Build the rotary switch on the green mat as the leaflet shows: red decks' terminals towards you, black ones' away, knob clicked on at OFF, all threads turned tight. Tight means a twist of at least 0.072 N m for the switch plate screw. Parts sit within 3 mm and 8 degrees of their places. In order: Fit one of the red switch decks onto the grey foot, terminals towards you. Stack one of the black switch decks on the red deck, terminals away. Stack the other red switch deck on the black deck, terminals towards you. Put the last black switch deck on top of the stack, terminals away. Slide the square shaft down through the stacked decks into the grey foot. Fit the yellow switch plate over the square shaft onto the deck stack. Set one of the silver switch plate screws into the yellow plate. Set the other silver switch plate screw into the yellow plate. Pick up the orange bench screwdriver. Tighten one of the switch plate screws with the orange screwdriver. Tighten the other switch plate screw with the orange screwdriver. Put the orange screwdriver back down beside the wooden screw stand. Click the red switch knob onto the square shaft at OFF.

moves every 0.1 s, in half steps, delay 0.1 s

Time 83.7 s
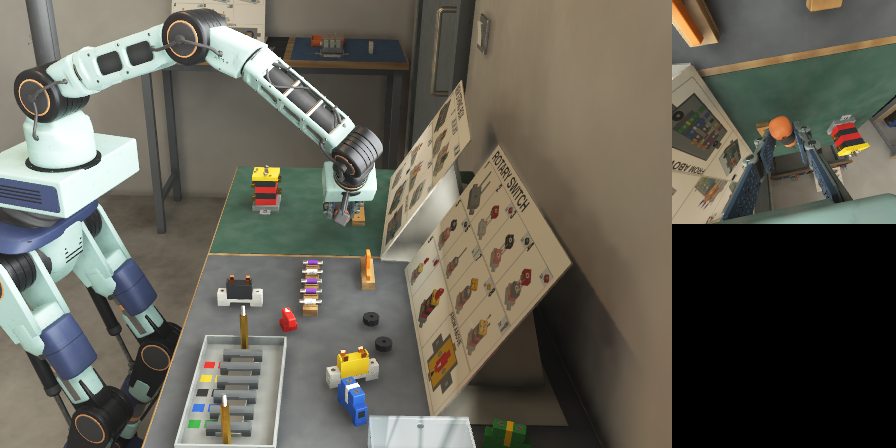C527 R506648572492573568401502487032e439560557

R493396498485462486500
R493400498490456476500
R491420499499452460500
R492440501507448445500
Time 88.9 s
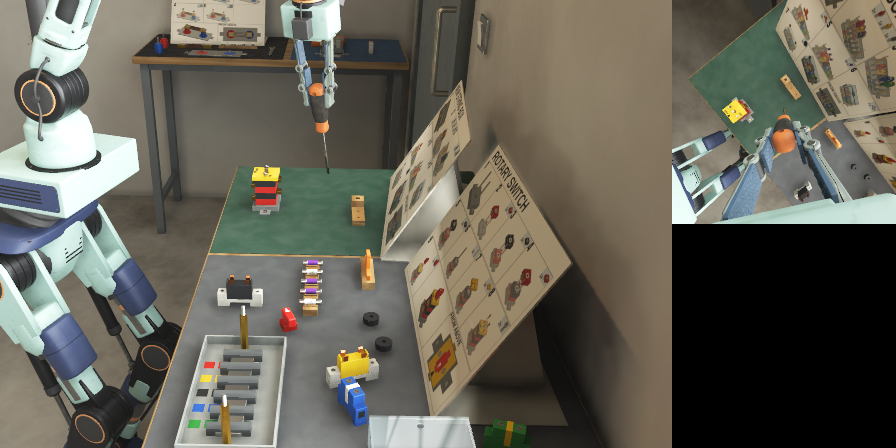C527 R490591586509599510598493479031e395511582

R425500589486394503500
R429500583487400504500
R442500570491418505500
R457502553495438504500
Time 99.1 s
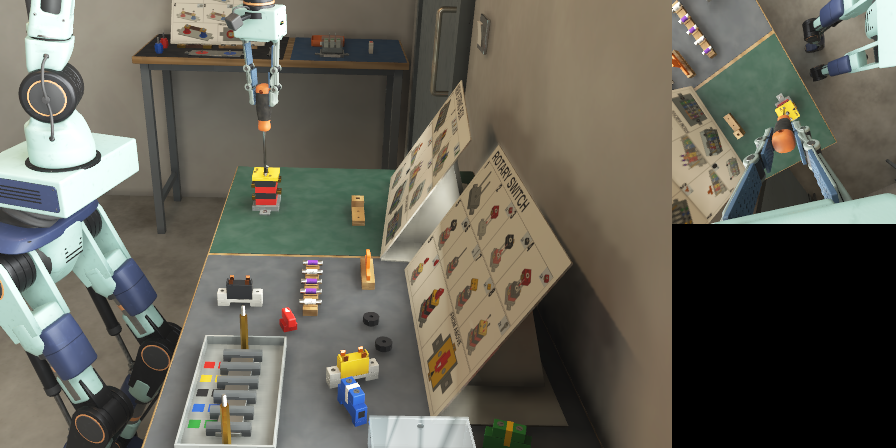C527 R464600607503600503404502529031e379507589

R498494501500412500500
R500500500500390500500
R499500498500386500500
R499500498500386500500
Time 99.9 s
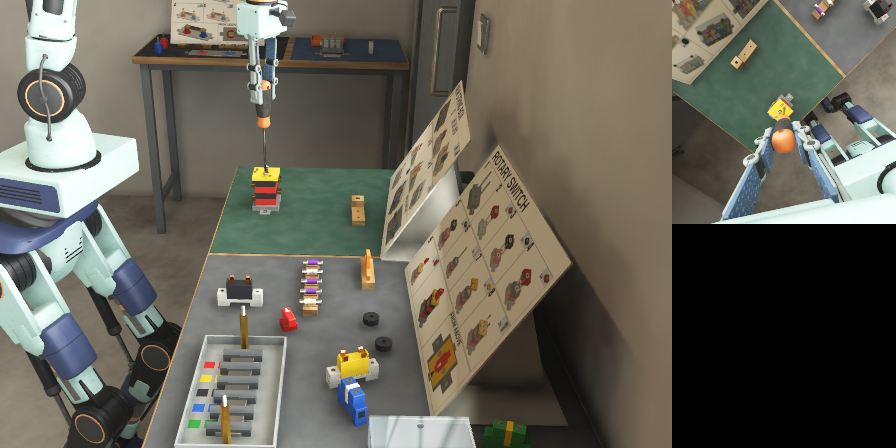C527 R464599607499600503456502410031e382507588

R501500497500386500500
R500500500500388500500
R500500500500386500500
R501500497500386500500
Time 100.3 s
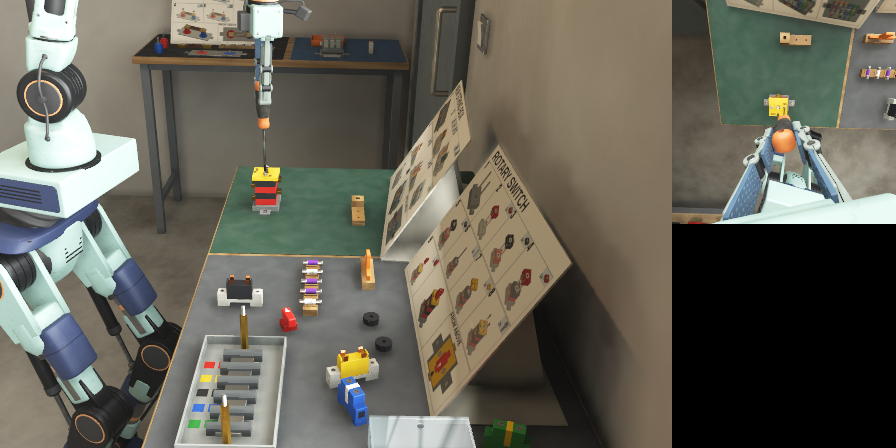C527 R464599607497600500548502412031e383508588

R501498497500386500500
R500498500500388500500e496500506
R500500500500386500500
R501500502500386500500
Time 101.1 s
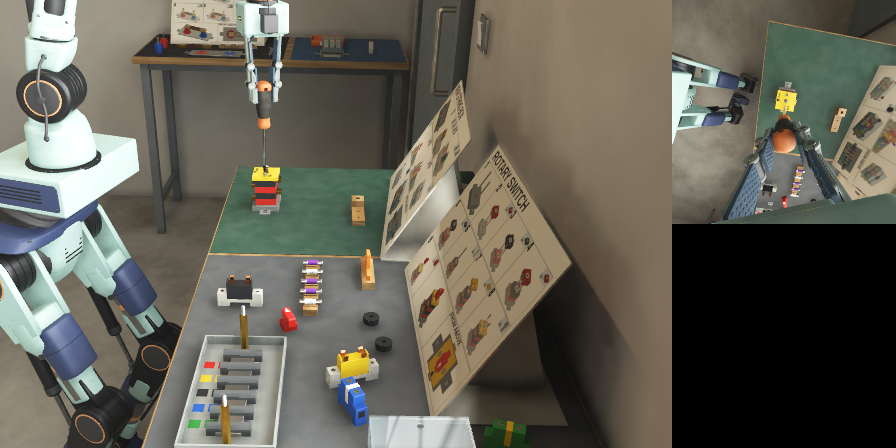C527 R464599606500600497586501551031e382507588

R501500502500394500500
R500508500500434500500
R500516500500484500500
R500512500500544500500
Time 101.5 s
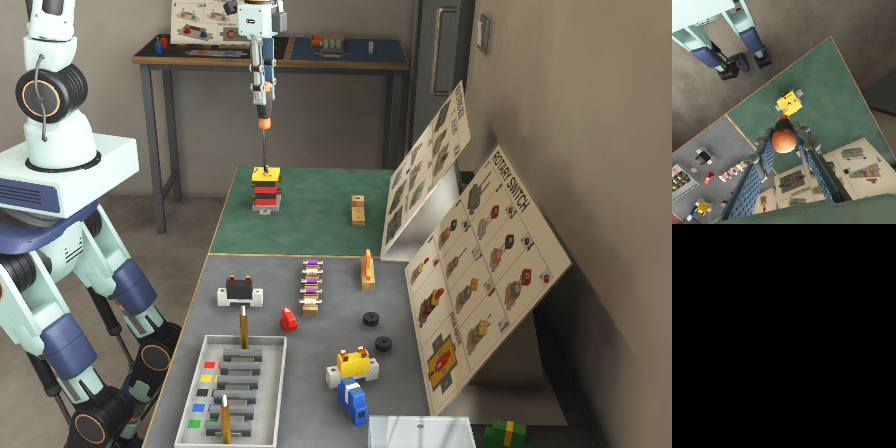C527 R465600607503600498531501595031e381507587

R499504498500592500500
R499504498500612500500
R499504498500616500500
R500504500498618501500
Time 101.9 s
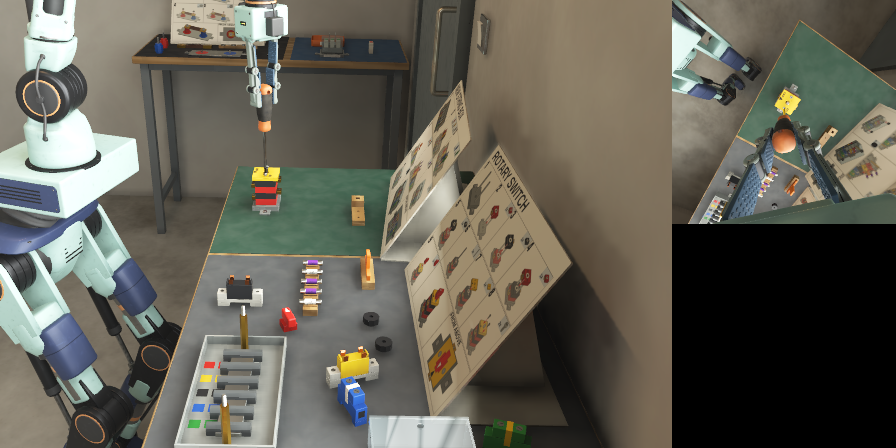C527 R464600606501600497583501556031e382507587

R500504500498620501500
R498504501500620500500
R497504499500618500500
R498504501500620500500
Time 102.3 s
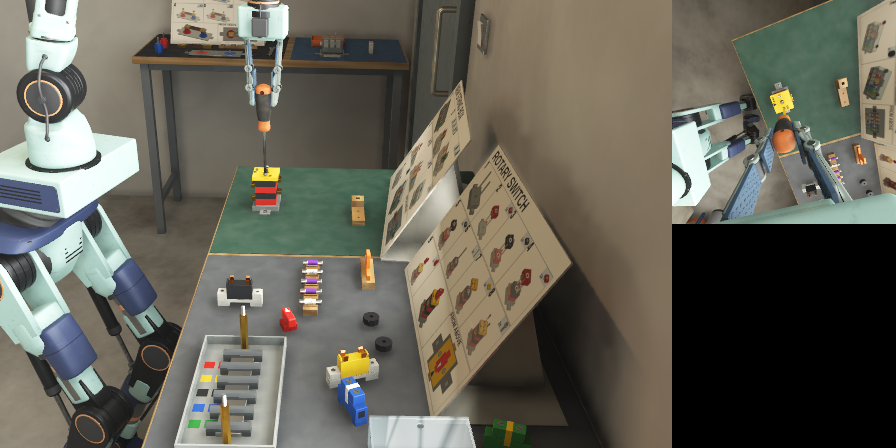C527 R464600606499600498598501482031e383508588

R500504500500618500500
R500504500500618500500
R500504500500620500500
R501504502500618500500
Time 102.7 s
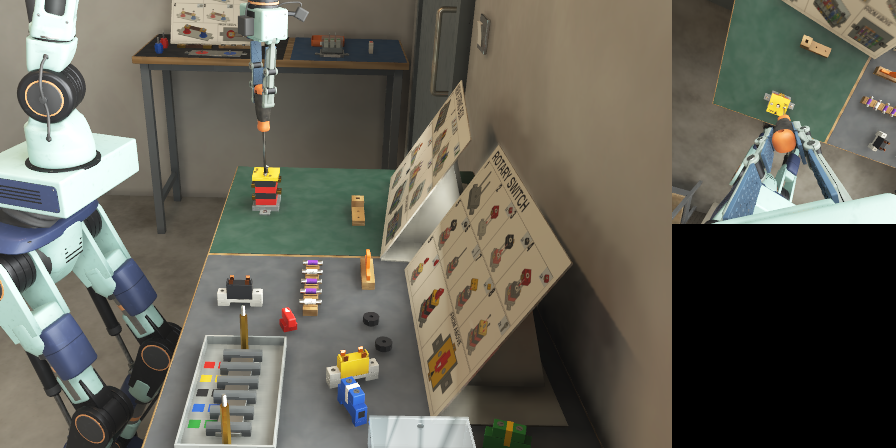C527 R464600606498600500549501413031e383508588

R501504502500618500500
R501504502500618500500
R501504502500618500500
R501506502500618500500
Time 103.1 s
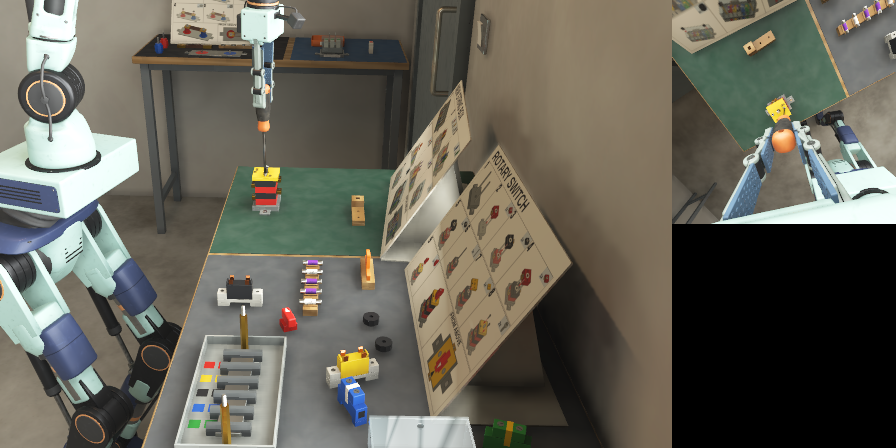C527 R464601607498600503464502407031e382508589

R501506502500618500500
R500504500500618500500
R502504499500618500500
R502504499500618500500
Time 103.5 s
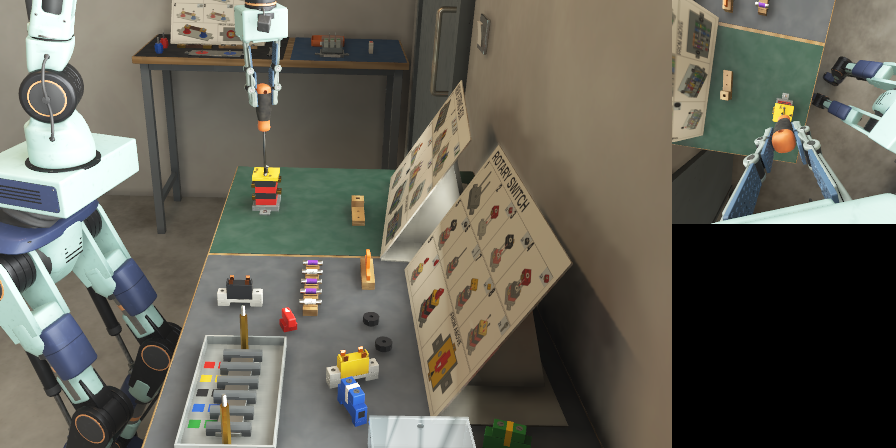C527 R464601607501600503405502468031e380507589

R502504499500612500500
R500504500500570500500
R500504500500526500500
hold
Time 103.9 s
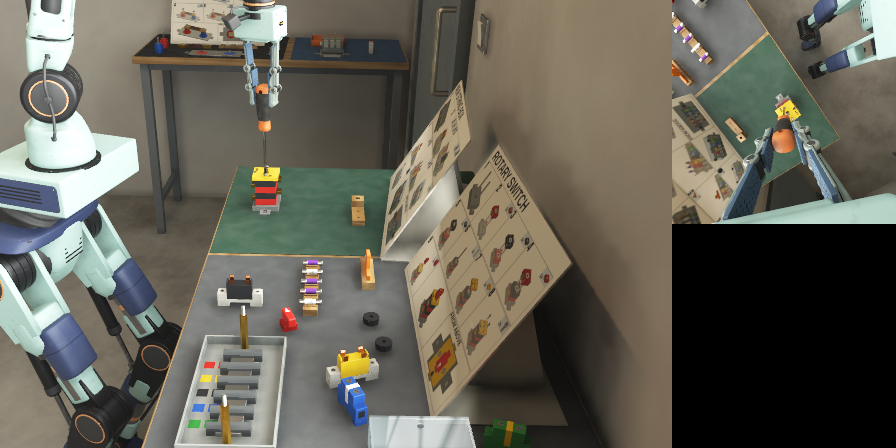C527 R464601607503600502409502541031e379507589

hold
R500496500
R500488500500492500500
R500488500500454500500
R498494501500410500500
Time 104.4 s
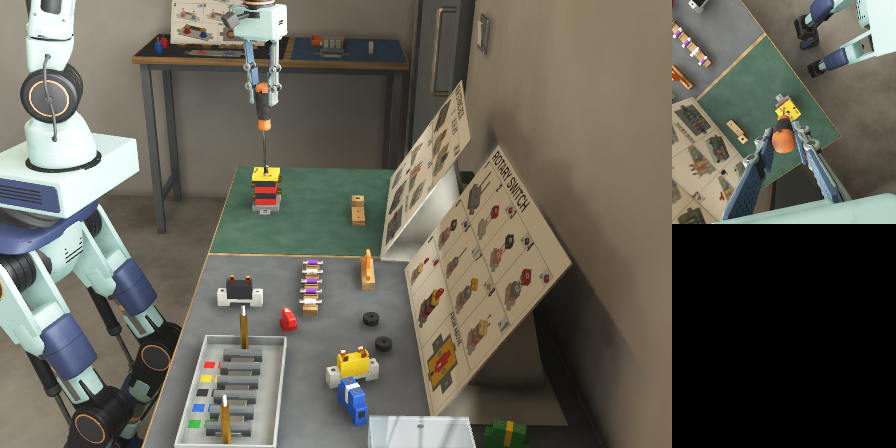C527 R464599607503600503408502539031e379507589

R498500501500390500500
R500500500500388500500
R500500500500386500500
R500500500500388500500
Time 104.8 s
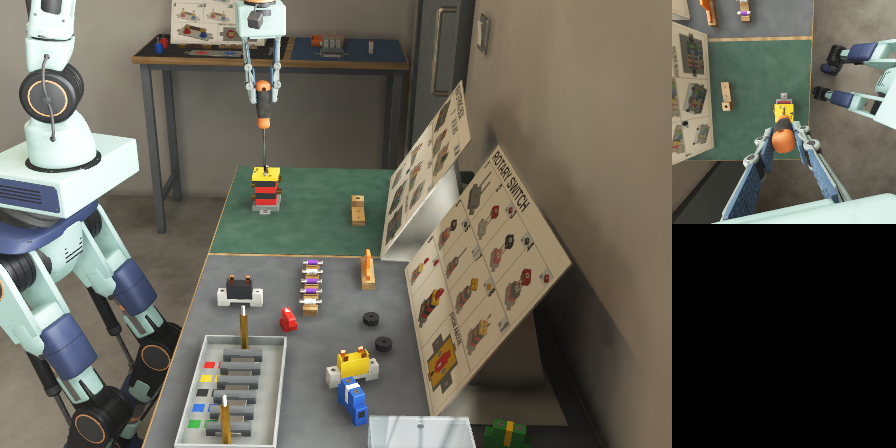C527 R464599607501600504406502465031e380507589

R499498498500386500500
R499498498500386500500
R499500498500386500500
R499500498500386500500
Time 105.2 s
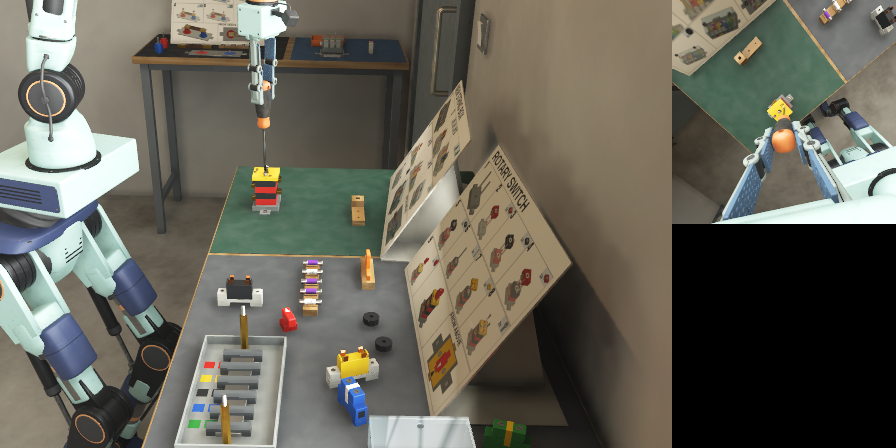C527 R464599607498600503464502407031e382507589

R499500498500386500500
R499500498500388500500
R500500500500388500500
R502500499500386500500
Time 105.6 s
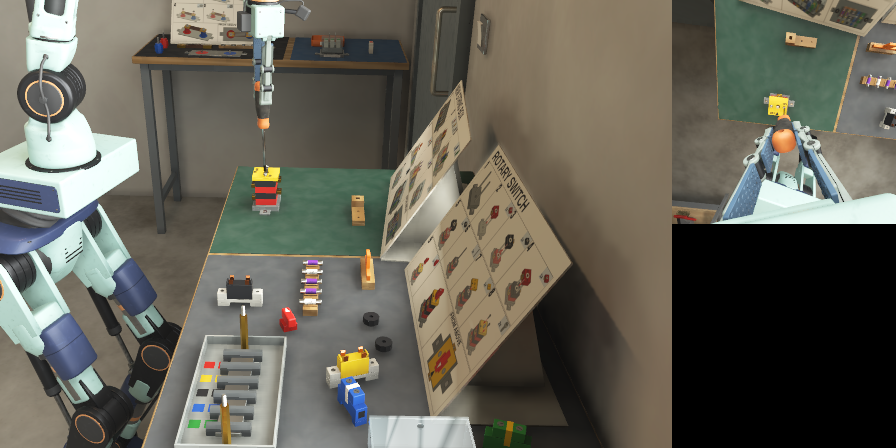C527 R464599606497600500556501417031e383508588

R502500499500386500500
R502500499500386500500
R500498500500386500500
R501498502500386500500
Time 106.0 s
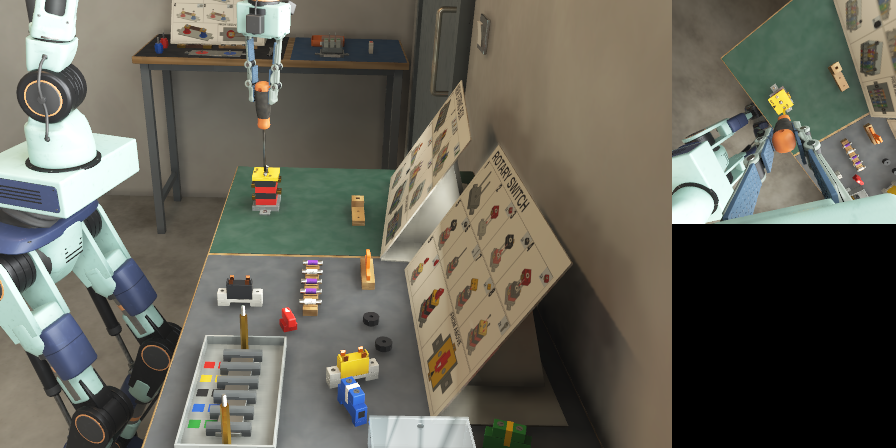C527 R464599606498600497599501488031e383508588

R502500499500388500500
R502500499500386500500
R501500502502386499500
R501500502502394499500
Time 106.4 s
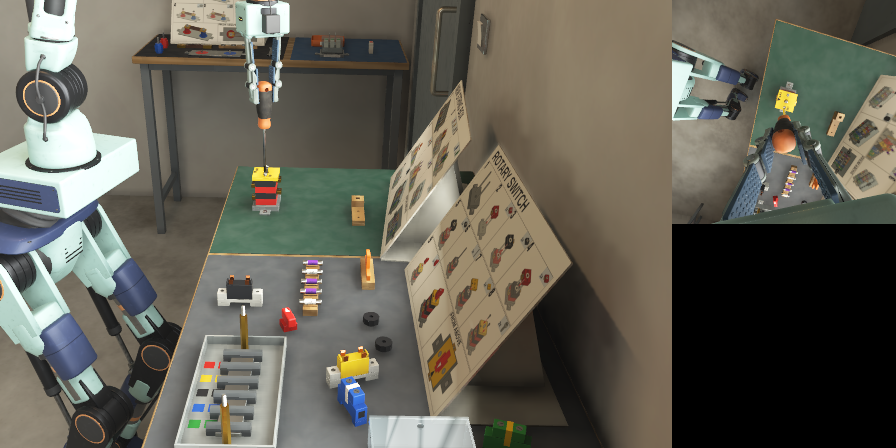C527 R465599606501600497574501567031e381507587

R500508500500434500500
R500516500500486500500
R500512500500544500500
R499504498500592500500
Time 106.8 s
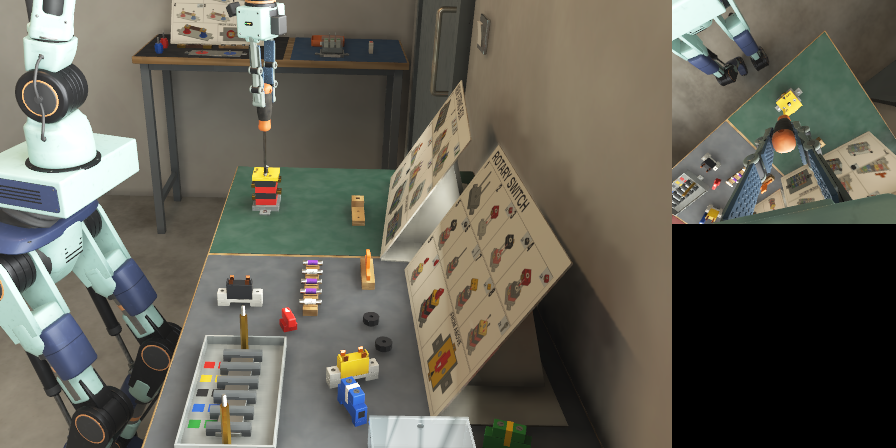C527 R465601607502600498544501590031e381507587

R499504498500614500500
R500504500500618500500
R498504501500618500500
R498504501500618500500
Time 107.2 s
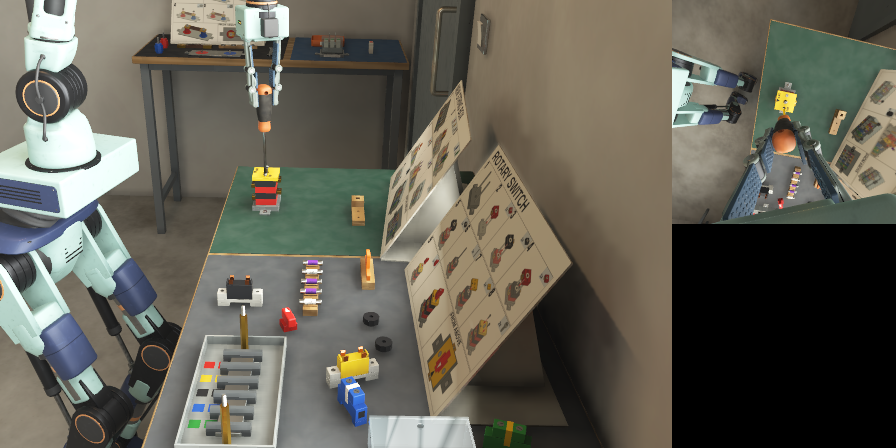C527 R464601606500600497597501524031e383508587

R498504501500620500500
R500504500500618500500
R500504500500618500500
R498504501500618500500
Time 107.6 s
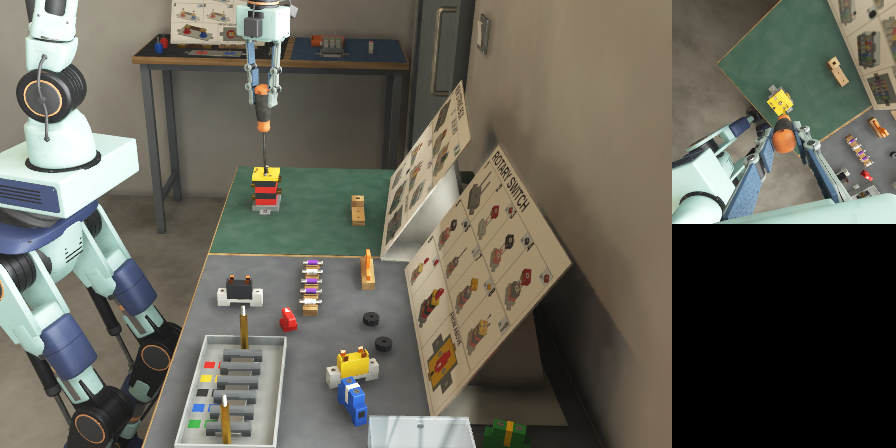C527 R464601606498600499581501441031e383508588

R498504501500618500500
R500504500500618500500
R501504502501618502500
R501504502500620500500
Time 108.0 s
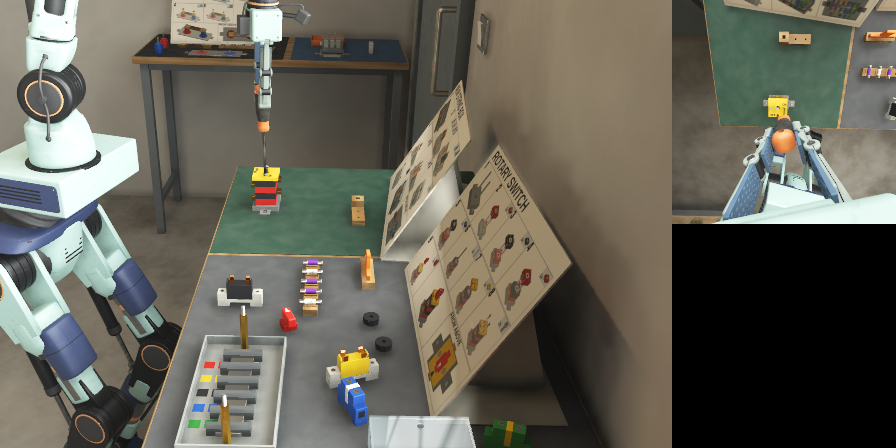C527 R464601607498600501517501401031e383508588

R499504503500618500500
R500504500500618500500
R501504502500618500500
R503504501500620500500
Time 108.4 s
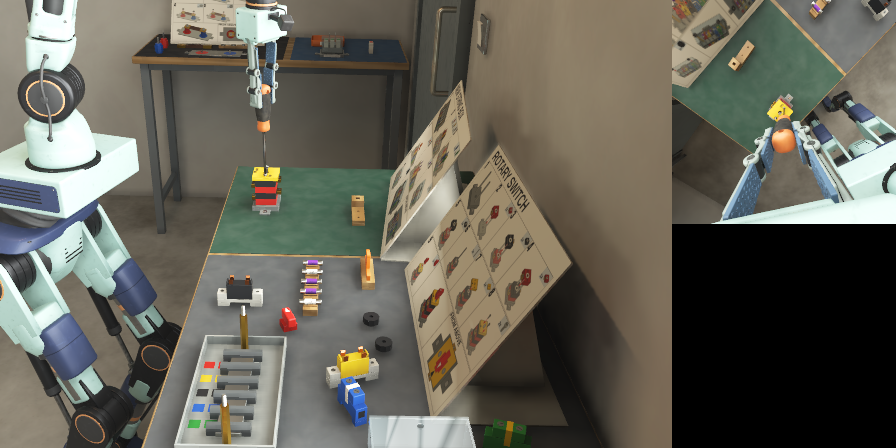C527 R464601607500600503427502432031e381507589

R503504501500618500500
R502504499500618500500
R500504500500618500500
R500504500500610500500
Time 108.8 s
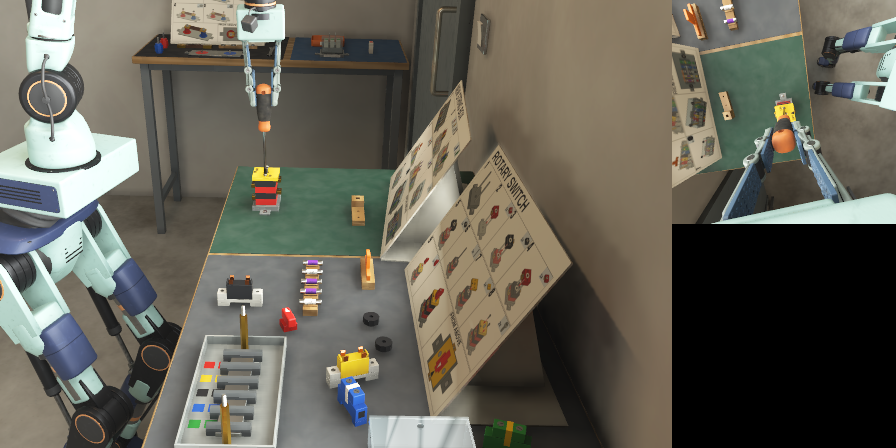C527 R464601607502600503400502502031e380507589

R500504500500570500500
R500504500500526500500
R500504500500506500500
hold
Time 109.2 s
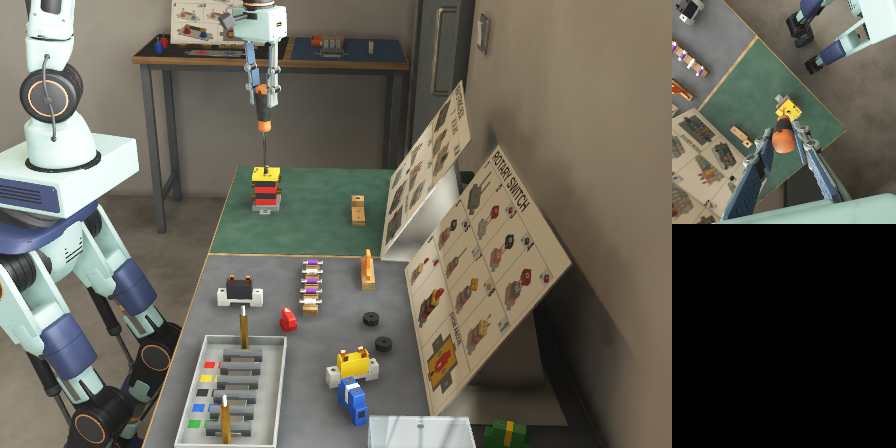C527 R464601607504600502414502551031e379507589

hold
R500496500
R500488500500494500500
R500486500500454500500
R500494500500410500500
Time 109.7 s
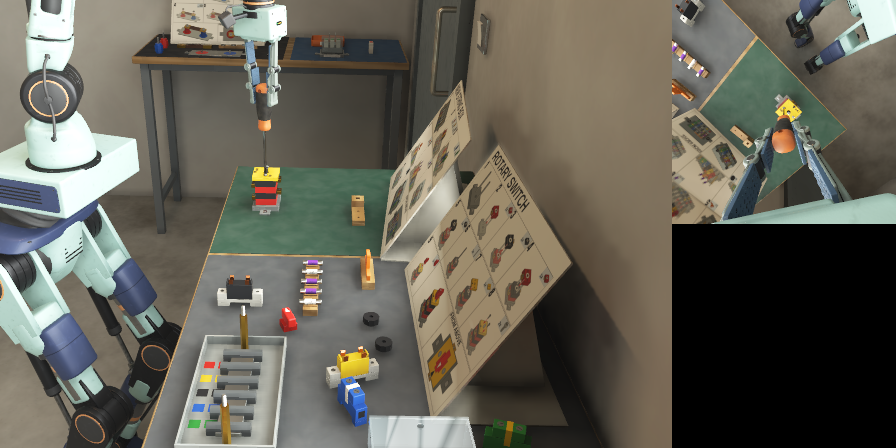C527 R464600607503600502414502550031e379507589

R500500500501390502500
R497500499501386502500
R497500499500388500500
R500500500500388500500
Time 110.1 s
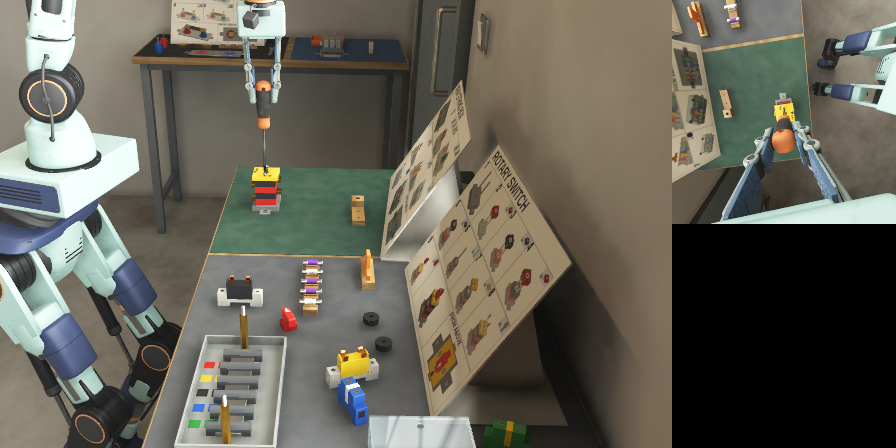C527 R464599607501600503405502467031e380507589

R500500500500386500500
R499500498500388500500
R499498498500388500500
R499498498500386500500e504502507
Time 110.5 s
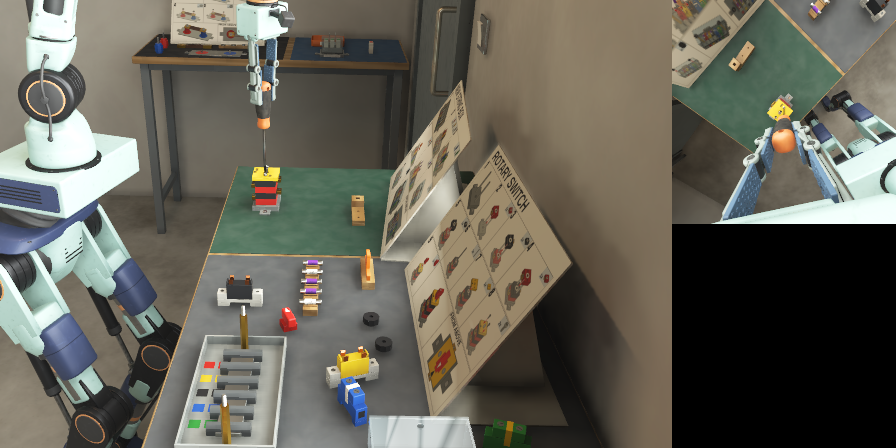C527 R464599607499600503453502412031e382507588

R499500498500386500500
R500500500500386500500
R501500497500386500500
R502500499501386502500
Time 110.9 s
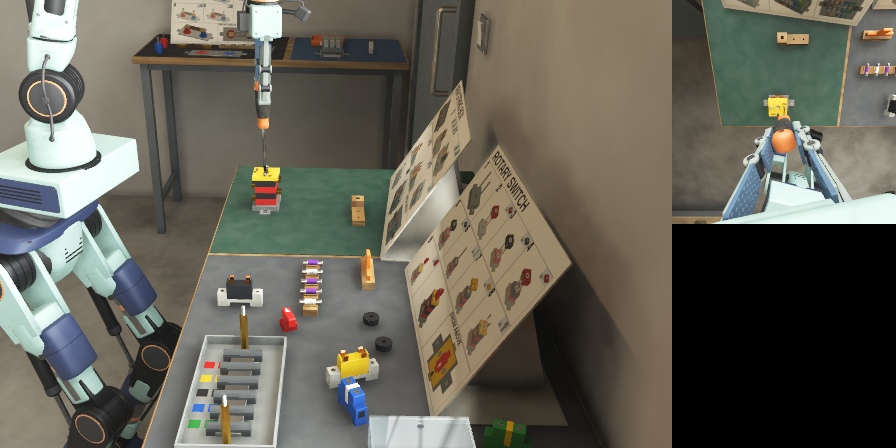C527 R464599606498600500546501411031e383508589

R500500500500386500500
R500500500500386500500
R500500500500388500500
R502500499500388500500
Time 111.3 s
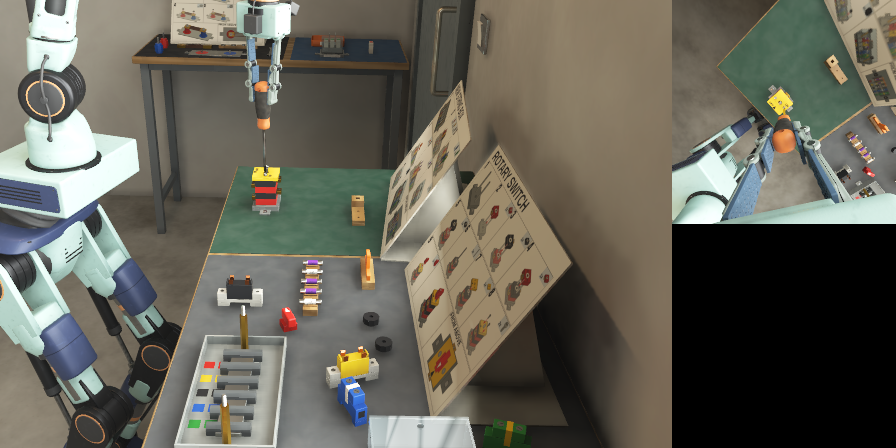C527 R464599606498600498594501466031e383508589

R502498499500386500500
R502498499500386500500
R501500502502386499500
R501502502502394499500
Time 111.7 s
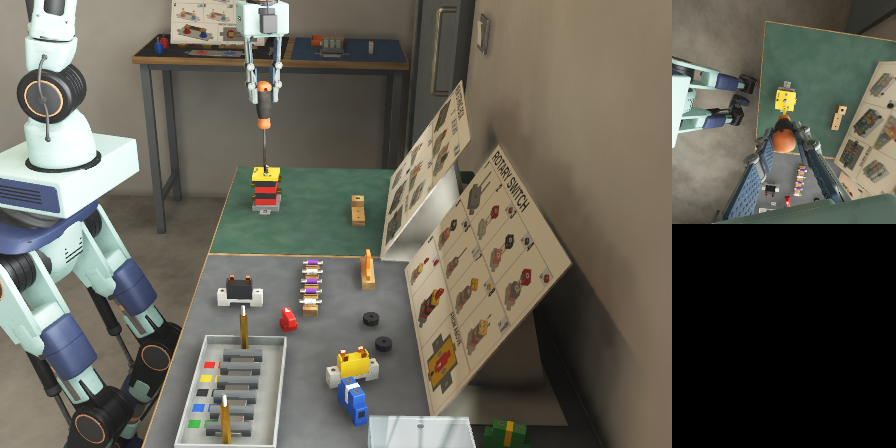C527 R465599606501600497581501558031e381507588

R501508502500434500500
R500514500500484500500
R500512500500546500500
R499504498500592500500
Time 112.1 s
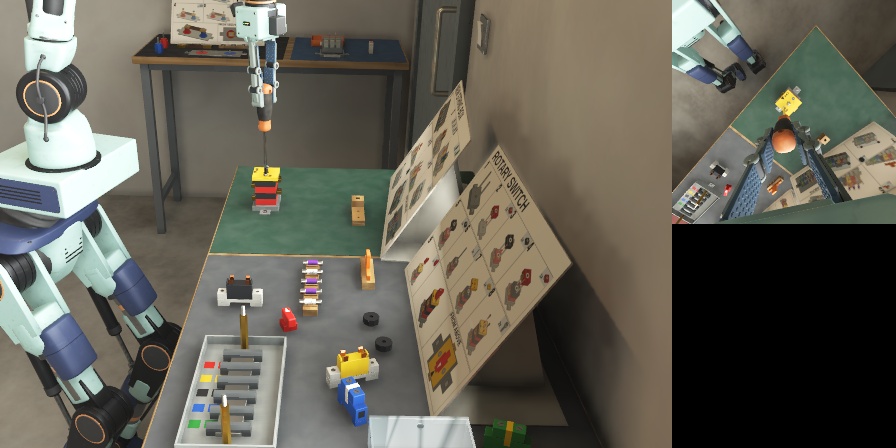C527 R465601607502600498554501584031e381507587

R499504498500614500500
R500504500500618500500
R498504501500620500500
R498504501500618500500
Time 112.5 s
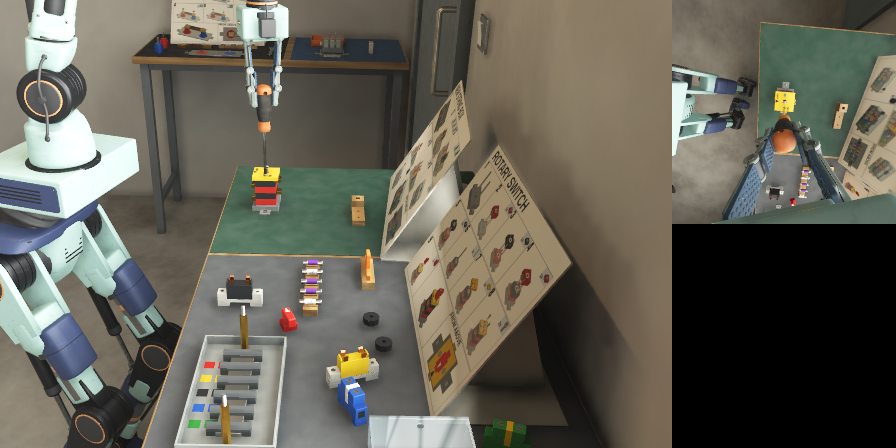C527 R464601606500600497597501523031e382508588

R498504501500618500500
R500504500500620500500
R500504500500618500500
R500504500500620500500
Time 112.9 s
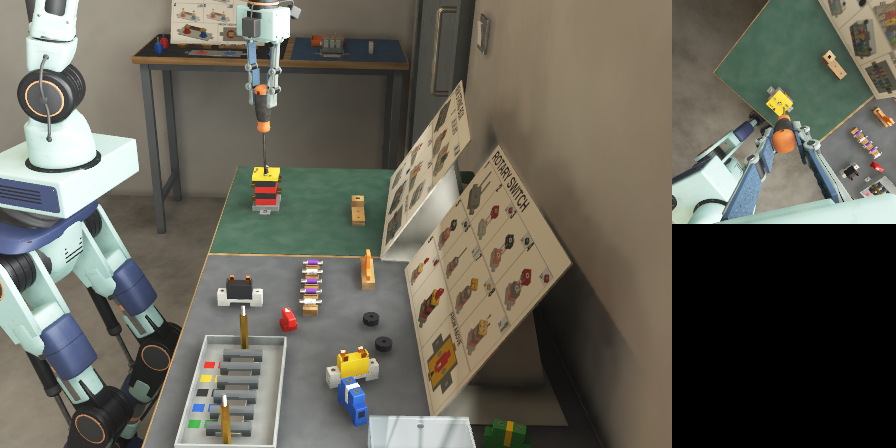C527 R464601606498600499580501440031e383508589

R498504501500620500500
R500504500500618500500
R501504502500620500500
R501504502500620500500
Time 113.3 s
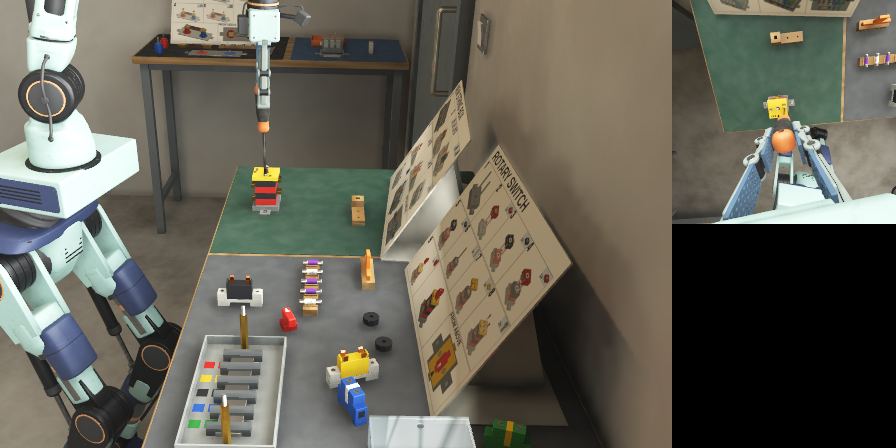C527 R464601607498600502494502400031e383508589

R501504502500618500500
R500504500500618500500
R500504500500620500500
R501504502500618500500
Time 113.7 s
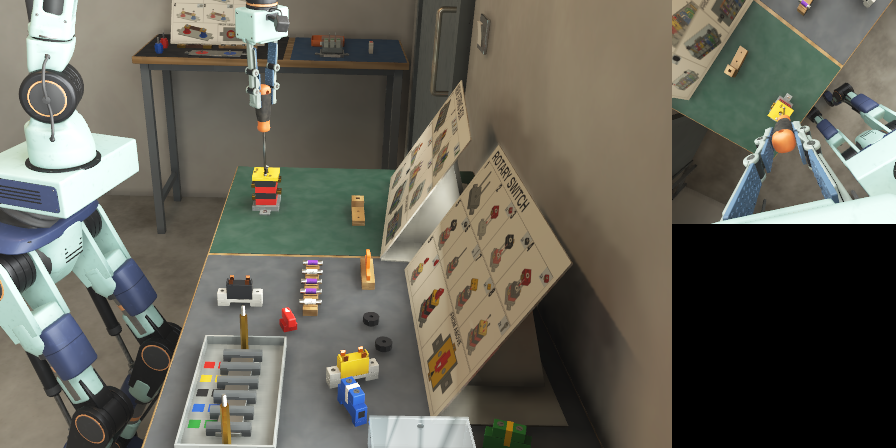C527 R464601607500600503419502441031e381507589

R503504501500620500500
R502504499500620500500
R502504499500618500500
R502504499500610500500
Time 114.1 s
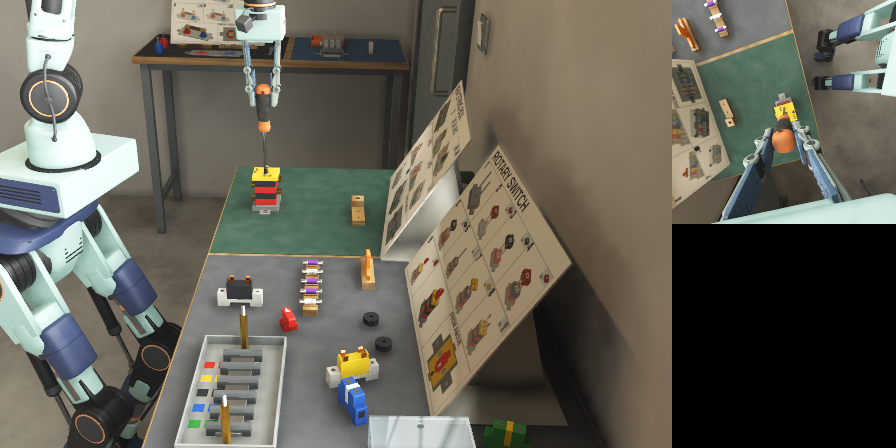C527 R464601607502600503401502515031e380507590

R500504500500570500500
hold
hold
hold
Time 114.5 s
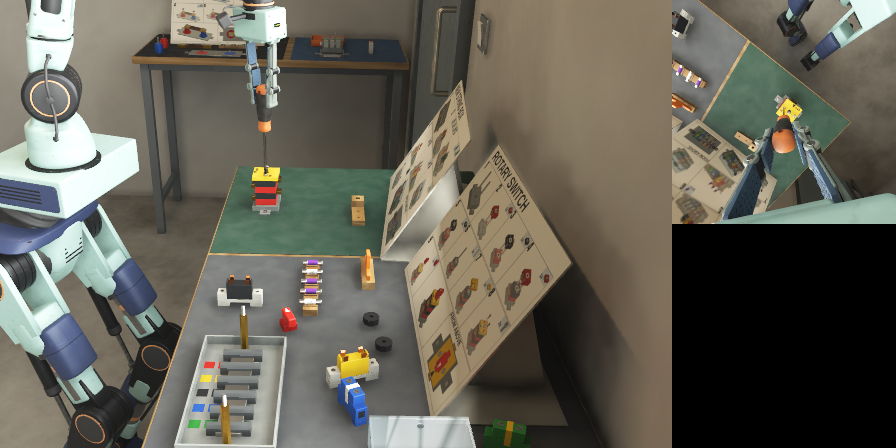C527 R464601607504600502422502562031e379507590

R500496500
R500488500500494500500
R500486500500454500500
R500494500500410500500
R498500501500390500500
